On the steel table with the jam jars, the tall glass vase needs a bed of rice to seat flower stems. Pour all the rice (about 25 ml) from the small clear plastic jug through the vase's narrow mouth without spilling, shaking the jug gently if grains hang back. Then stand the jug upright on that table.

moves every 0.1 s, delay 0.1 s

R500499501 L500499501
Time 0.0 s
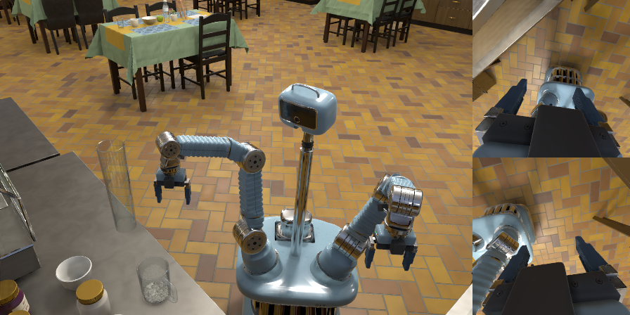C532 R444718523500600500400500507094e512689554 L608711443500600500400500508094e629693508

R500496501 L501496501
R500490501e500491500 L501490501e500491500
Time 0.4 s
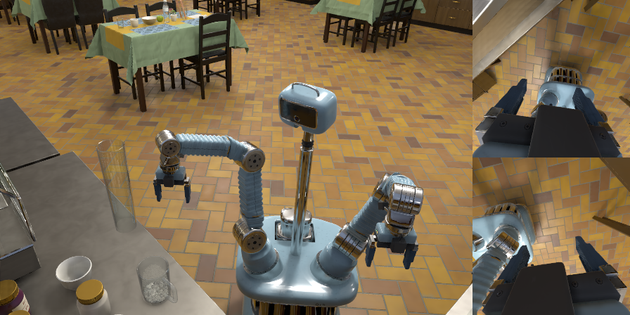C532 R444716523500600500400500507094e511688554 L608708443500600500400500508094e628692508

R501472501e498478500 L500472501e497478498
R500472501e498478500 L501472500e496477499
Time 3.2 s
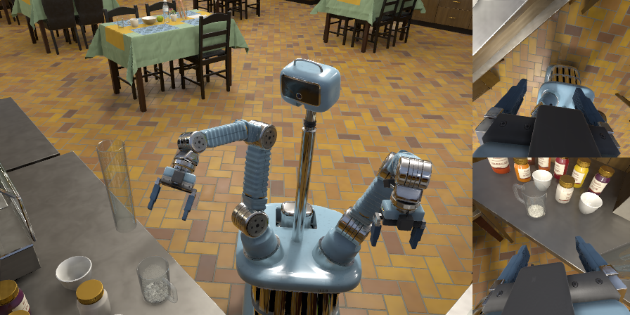C532 R451685460473557422404478517094e520670562 L608690443500600500400500508094e629672508

R503503444483500492500
R502508450487499491500
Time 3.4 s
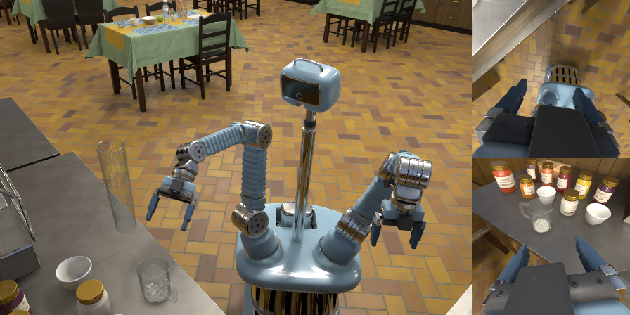C532 R451685451476550417403484519094e517669561 L608690443500600500400500508094e629672508

R502510458491499492500
R502511467493498493500
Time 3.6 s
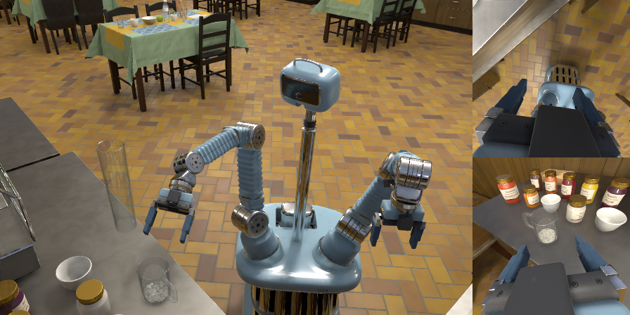C532 R452688439480544413402493519094e508668557 L608690443500600500400500508094e629672508

R502510475496498494500
R501505486498499496500
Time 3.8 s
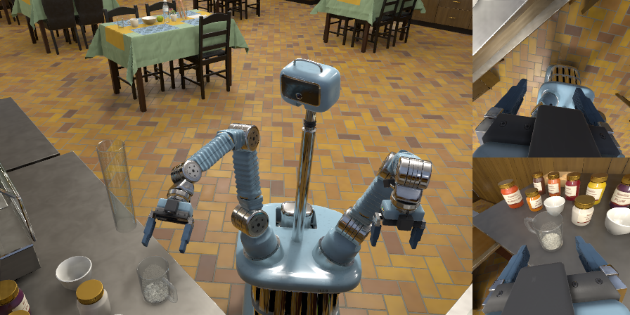C532 R452690433483543411402498518094e503669554 L608690443500600500400500508094e629672508

hold
R500498501
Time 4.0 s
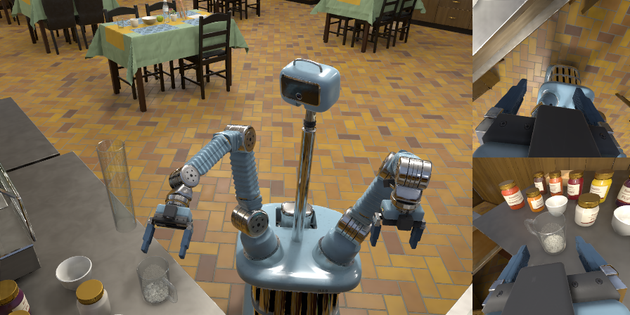C532 R452691432484543411402500518094e502669554 L608690443500600500400500508094e629672508

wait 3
R501497501
hold
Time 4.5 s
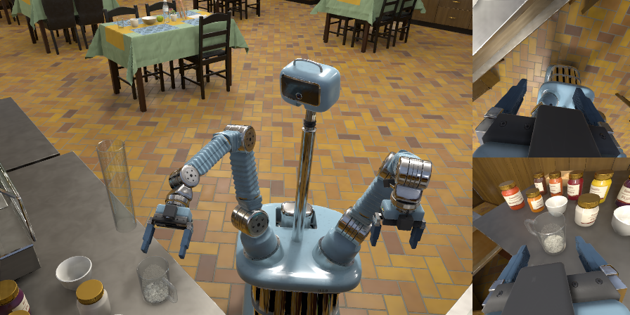C532 R452691432484542411402500518094e502669554 L608690443500600500400500508094e629672508

R500497502
hold
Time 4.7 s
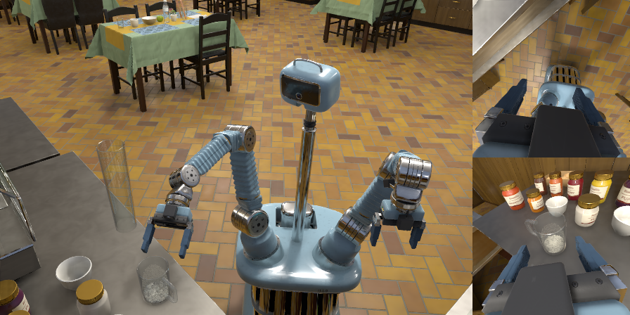C532 R453691432484542411402500518094e502669554 L608690443500600500400500508094e629672508

R500498501
hold
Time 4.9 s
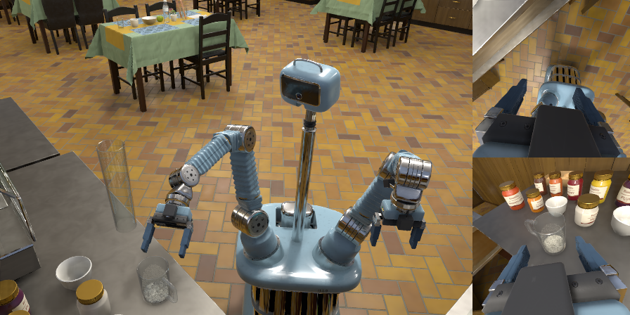C532 R452690432484542411402500518094e502669554 L608690443500600500400500508094e629672508

R499501495
R497506484
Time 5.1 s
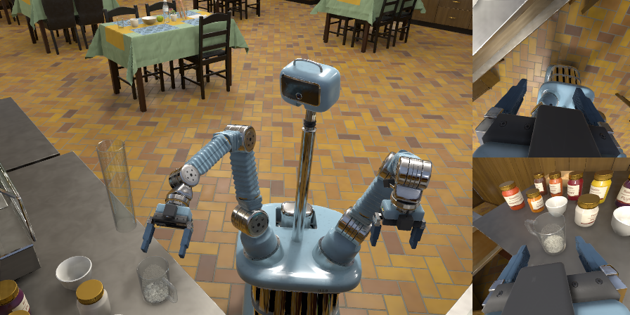C532 R452691431484542411402500518094e502669553 L608690443500600500400500508094e629672508

R494511474499499500500
R493514469
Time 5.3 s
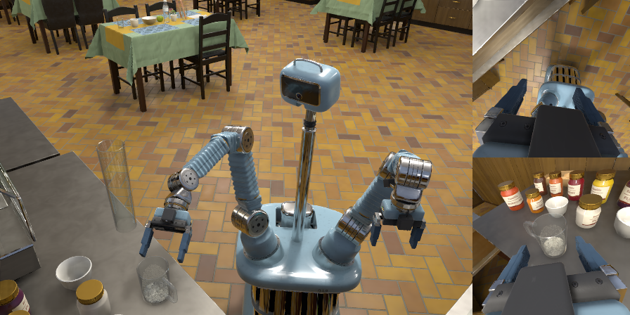C532 R451693426484542411402500518094e498669549 L608690443500600500400500508094e629672508

R495512471
R496510475
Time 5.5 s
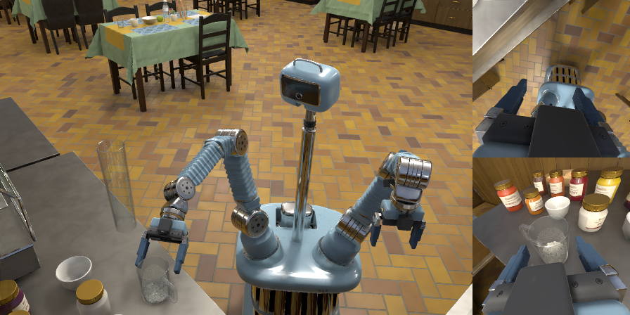C532 R450696419484542411401500517094e493669545 L608690443500600500400500508094e629672508

R497507481
R498505487
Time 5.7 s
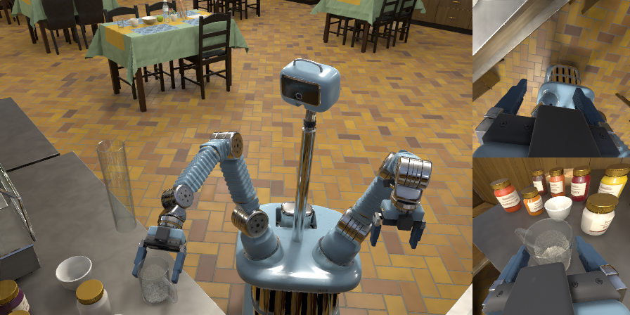C532 R449699415484542411401500517094e489670541 L608690443500600500400500508094e629672508

R499502493
hold
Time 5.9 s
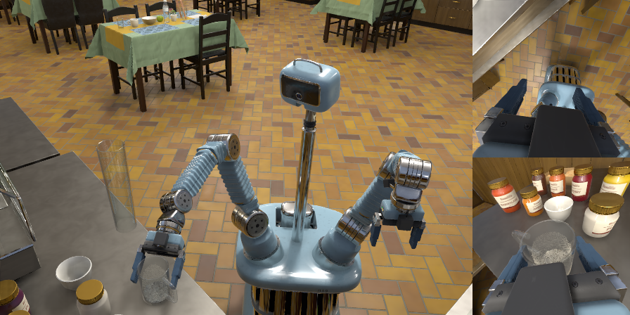C532 R449699413485542410401500517094e488671540 L608690443500600500400500508094e629672508

hold
hold
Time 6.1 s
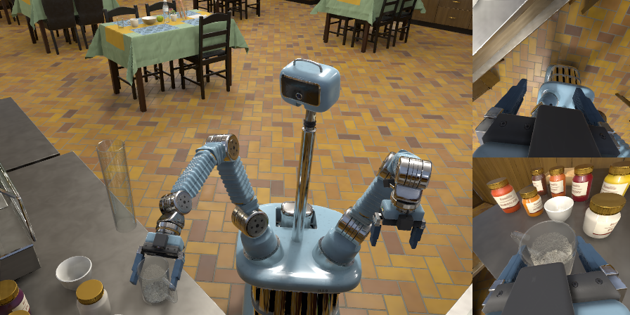C532 R449699413484542410401500517094e488671540 L608690443500600500400500508094e629672508

R501498501500500500460
R501498501500500500460
R500498501500500500460
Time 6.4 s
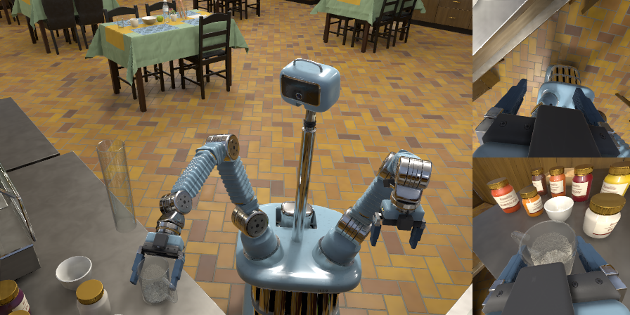C532 R449699413484542410401500517082e488671540 L608690443500600500400500508094e629672508

R500499501500500500490
R500499501500500500490
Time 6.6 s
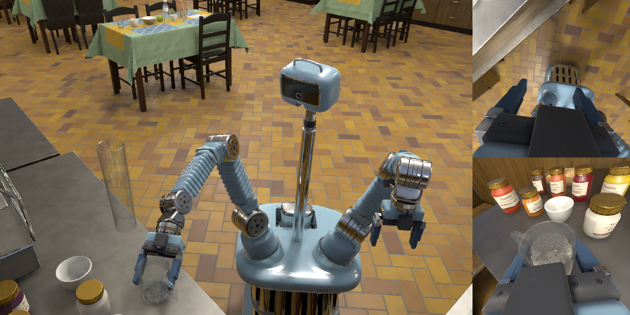C532 R449699413485542410401500517081e488671540 L608690443500600500400500508094e629672508

R500499501500500500490
hold
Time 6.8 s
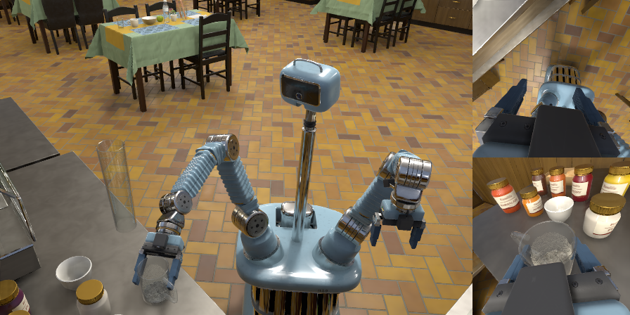C532 R449699413485542410401500517081e488671540 L608690443500600500400500508094e629672508

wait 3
R500491501
R500482502
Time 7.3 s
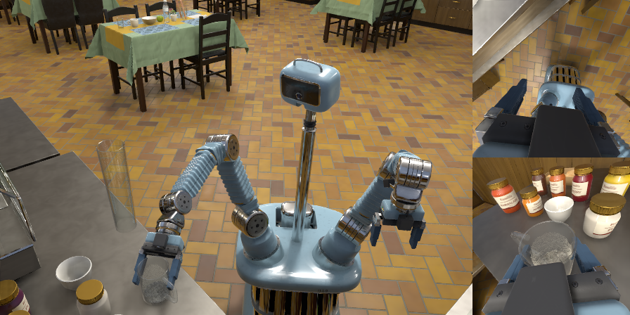C532 R448699413485542411401500517081e488671540 L608690443500600500400500508094e629672508

R501472504500501499500
R502466506499502498500e509497500
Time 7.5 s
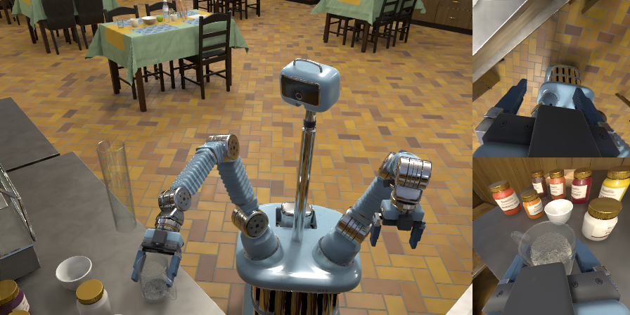C532 R448695413484542411401500517081e488671540 L608690443500600500400500508094e629672508

R500459510499503496500
R500455514499504494500
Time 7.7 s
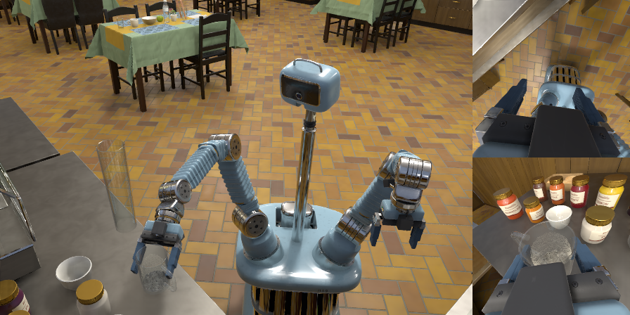C532 R449688414484542411402502519081e490670540 L608690443500600500400500508094e629672508

R500451520498506491500
R499450524497507488500
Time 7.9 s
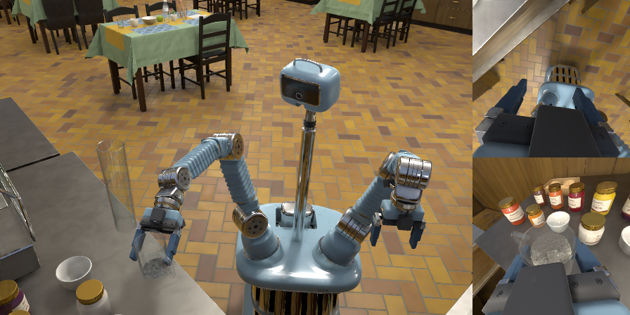C532 R448679418483543411403508522081e492670540 L608690443500600500400500508094e629672508

R499451528497507487500
R498453530497507486500
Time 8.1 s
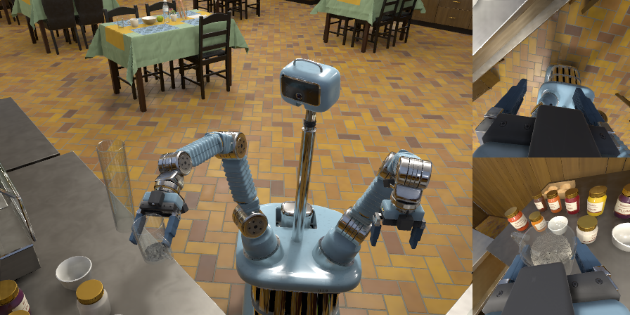C532 R448669423483543411405517527081e494669541 L608690443500600500400500508094e629672508

R497454533496508486500
R496455535496508486500
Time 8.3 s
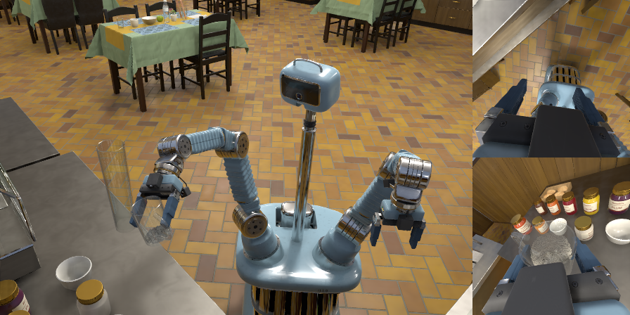C532 R447657431482543411410529533081e497668543 L608690443500600500400500508094e629672508

R495457537495508487500
R493459538495508486500
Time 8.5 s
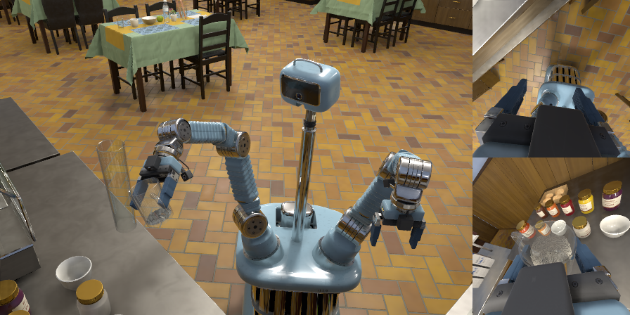C532 R446649438481542411415539536081e498668543 L608690443500600500400500508094e629672508

R491461539494508485500
R489463539493509485500
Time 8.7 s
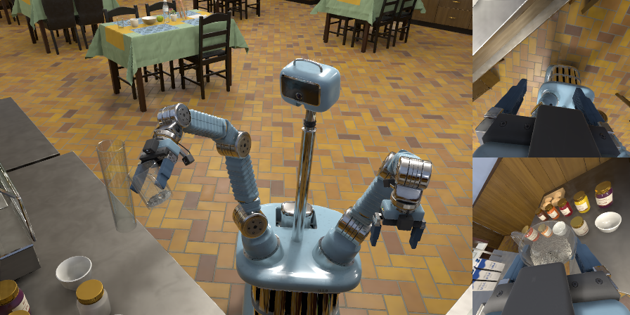C532 R444641446480541411422549539081e497668543 L608690443500600500400500508094e629672508

R487467538492509485500
R485472535492509485500
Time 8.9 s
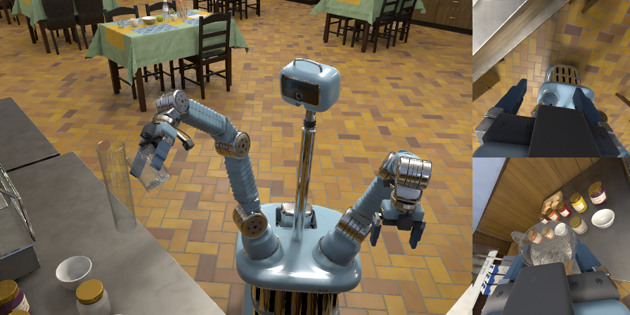C532 R442635452479539410429557541081e497668543 L608690443500600500400500508094e629672508

R483477530492509486500
R482482524493508487500
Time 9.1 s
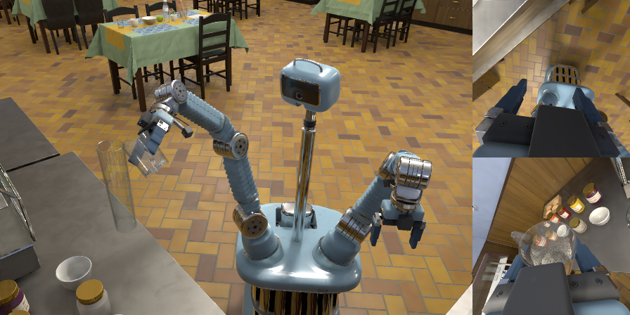C532 R439630459478537410438566542081e495669543 L608690443500600500400500508094e629672508

R482488518493507489500
R482493512493506490500
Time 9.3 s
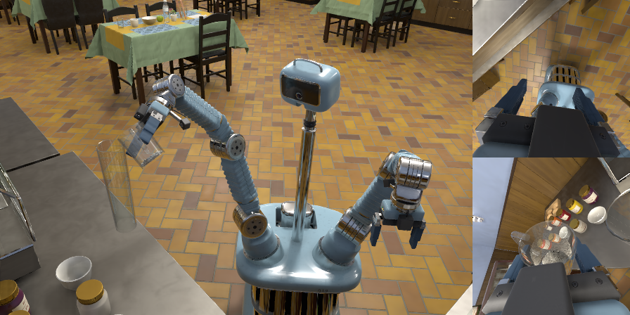C532 R434627464475534409449575542081e491670542 L608690443500600500400500508094e629672508

R485495507494505492500
R487498504496504494500
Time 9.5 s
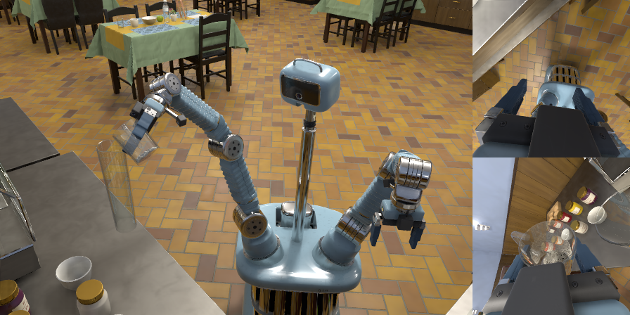C532 R431626466474532409455580540081e490670542 L608690443500600500400500508094e629672508

R493499502497503497500
hold
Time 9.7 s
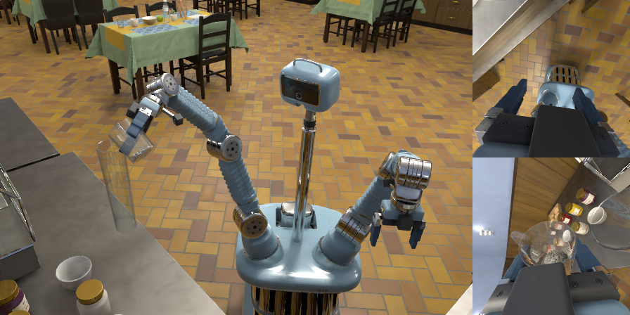C532 R429626466473531409458582540081e490670542 L607690443500600500400500508094e629672508

hold
R501498501
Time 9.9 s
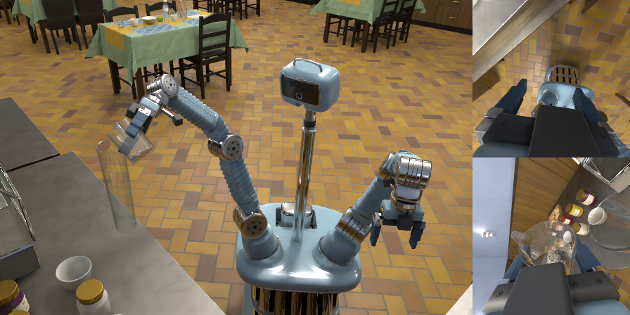C532 R429626466472530409458582540081e491670543 L608690443500600500400500508094e629672508

hold
hold
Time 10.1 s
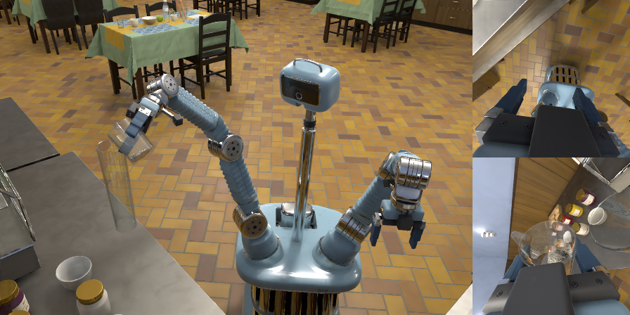C532 R429626466472530409458582540081e490670543 L608690443500600500400500508094e629672508

hold
hold
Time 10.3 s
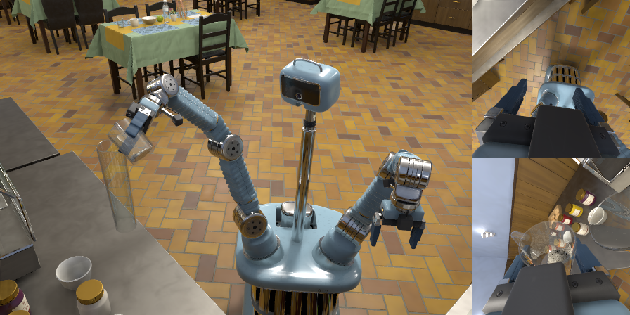C532 R429626466472530409458582540081e490670543 L608690443500600500400500508094e629672508

hold
hold
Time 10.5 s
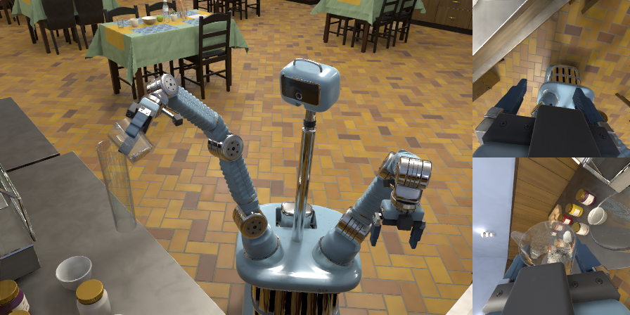C532 R429626466472530409458582540081e490670543 L608690443500600500400500508094e629672508

hold
hold
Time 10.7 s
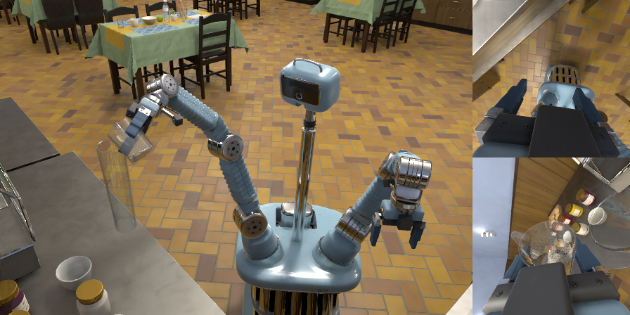C532 R429626466472530409458582540081e490670543 L608690443500600500400500508094e629672508

hold
hold
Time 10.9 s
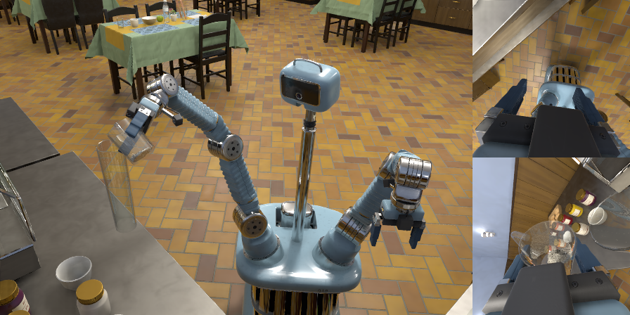C532 R429626466472530409458582540081e490670543 L608690443500600500400500508094e629672508

R499497503497500496500
R496495505494500491500
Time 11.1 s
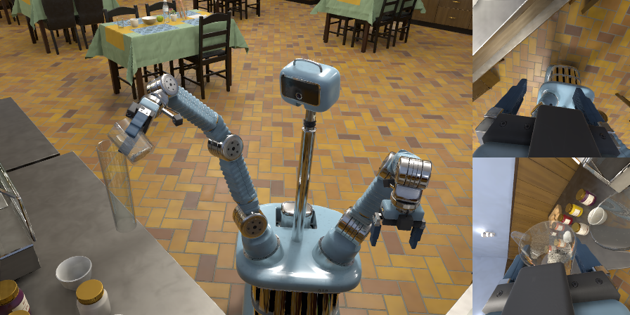C532 R429626466473530408460583539081e490670543 L608690443500600500400500508094e629672508

R493494507492499488500
R492493508491500487500
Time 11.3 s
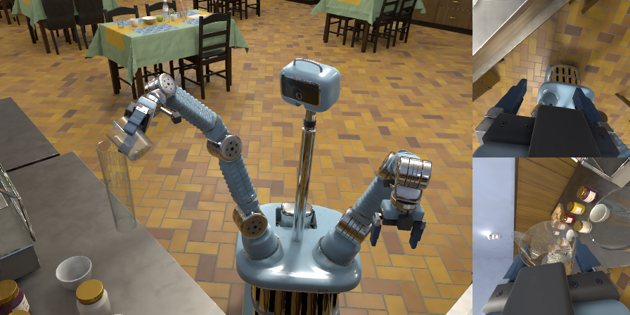C532 R427625467476527407467588534081e488671542 L608690443500600500400500508094e629672508

R493492508489500486500
R494492508488500485500
